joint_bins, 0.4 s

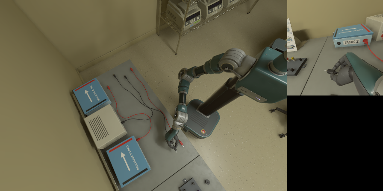R joints 1 32 -21 106 14 -40 83, 542 -127 58, 36 65 -67, 85 -52 -5, 2, tips 15 34 124, 16 58 125, 6 44 67, -9 40 59, -21 39 54. Torso joints 769. Base. Camera 669 -237 1077, -27 -27 -92, -62 79 -5

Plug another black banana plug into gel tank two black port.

116 105 158 137 92 102 161 1 128 128 128 128 128 128 128 128 126 127 129 127 128 129 127 128 128 128 128
